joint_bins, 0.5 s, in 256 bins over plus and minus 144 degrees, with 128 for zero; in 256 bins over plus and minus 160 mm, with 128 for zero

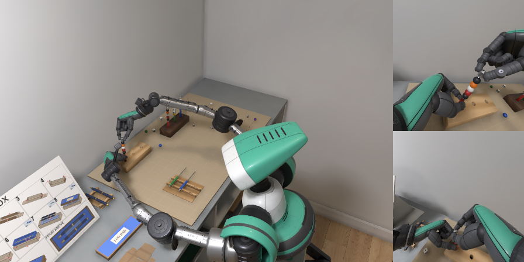R joints 126 30 -92 53 111 -58 35, 750 -113 178, 1 59 -81, 100 -1 0, 2, tips 17 33 125, 16 56 125, 7 44 66, -10 42 59, -21 41 53. L joints 100 7 -65 41 104 -44 28, 752 -101 76, -15 -84 -52, -98 18 0, 0, tips 15 -35 125, 16 -55 126, 7 -45 63, -10 -43 56, -22 -41 51. Torso joints 123. Base. Camera 10 905 1092, 29 -76 -58, -93 -36 1

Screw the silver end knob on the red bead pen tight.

128 128 128 128 128 128 128 0 128 128 128 128 128 128 128 128 128 128 128 128 128 128 128 128 128 128 128 128 128 128 0 128 128 128 128 128 128 128 128 128 128 128 128 128 128 128 128 128 128 128
